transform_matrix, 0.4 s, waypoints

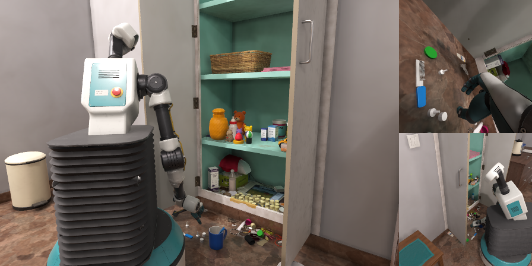R 305 -378 93, 18 -36 -91, 98 8 16, 37, tips 15 21 124, 23 73 126, 6 73 125, -10 40 66, -22 39 59. Camera -1030 -253 860, 98 -10 -19, -11 -99 -2
matrix: -0.015 0.983 0.182 0.305 0.929 0.081 -0.362 -0.378 -0.370 0.164 -0.914 0.093; gripper: 0.037; thumb: 0.015 0.021 0.124; index: 0.023 0.073 0.126; middle: 0.006 0.073 0.125; ring: -0.010 0.040 0.066; little: -0.022 0.039 0.059

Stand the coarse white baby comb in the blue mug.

matrix: 0.367 0.927 0.082 0.298 0.926 -0.355 -0.131 -0.346 -0.093 0.124 -0.988 0.070; gripper: 0.038; middle: 0.006 0.074 0.125; little: -0.021 0.039 0.059
